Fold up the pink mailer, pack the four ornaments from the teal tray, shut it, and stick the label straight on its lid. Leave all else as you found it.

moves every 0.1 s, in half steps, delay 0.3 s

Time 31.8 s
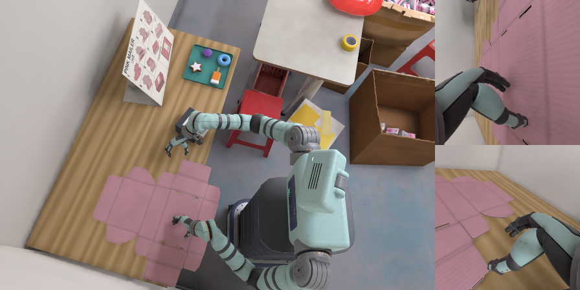C569 R485876378505590456401501489065t513501604i518578605m503578605e575858412 L492890297466588466561493421067t513500605i517422606m503421606e570869244

R487484498478492497500 L501502496502500514500i503495499e523512494
R487480498472490497500 L503496497504500518500
R489476499468490498500 L510488497505498522500i503498499
R491476499468490498500 L515484495506498525500t500497501i501501501m500501500
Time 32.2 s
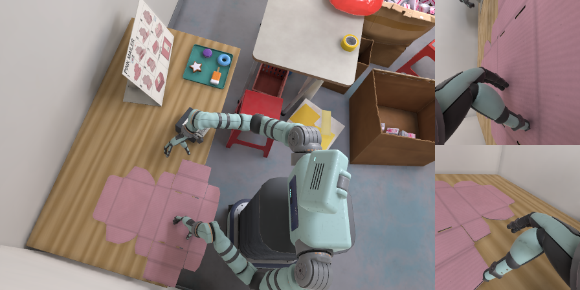C569 R484874378507586449401500486081t513490603i518587605m503589605e573857411 L492891297460586469561501421071t513503605i515419606m503419606e574871242

R491476497470490497500 L517484494506500525500t500500499i500502501m501500500
R490478495472492497500 L515488495506502523500t500500499
R491482497476494497500 L511494496504500518500i500501500m500499500
R493486498483494499500 L509496495504500511500t500501500
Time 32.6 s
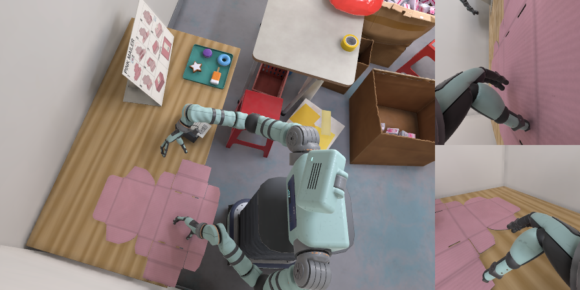C569 R481869377514571431402498479081t513490603i518587605m503590605e568855410 L494889296446580472561514422072t513502605i518417605m503419606e581873238

R497492499492496501500
L504496499501500502500
hold
hold
